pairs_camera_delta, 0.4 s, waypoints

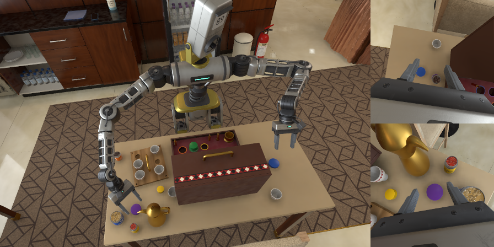R -253 398 1038, 47 80 38, -65 60 -46, 71. L 459 104 987, 8 93 36, -100 8 -1, 63. Base. Camera 1105, -5 -64 -77

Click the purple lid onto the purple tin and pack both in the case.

R: position x=+2 y=+31 z=+36 | L: position x=+0 y=+0 z=+0 | base forward=+0 left=+0 turn_left=+0.0
